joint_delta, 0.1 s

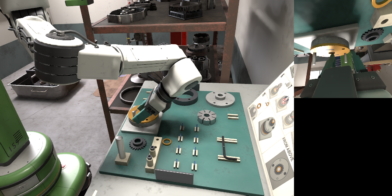R joints 51 89 -106 103 123 -100 53, 688 -57 69, -71 6 -70, -4 -100 -5, 52. Torso joints 353. Base. Camera 877 -651 507, -22 83 -52, 97 21 -8

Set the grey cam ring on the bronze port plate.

R505518519511521488509500
